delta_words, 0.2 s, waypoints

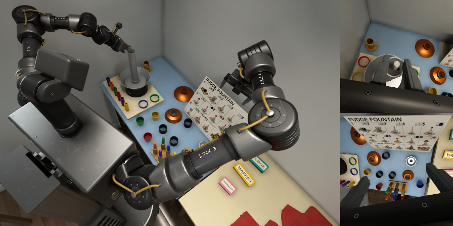R 306 646 534, -3 97 23, 77 17 -61, 110. L -201 748 940, 55 71 44, 62 0 -79, 26. Base. Camera 1867, 3 83 55, 100 -4 0

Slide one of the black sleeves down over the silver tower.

R right 0 L left 1 up 1 near 1 B500500500
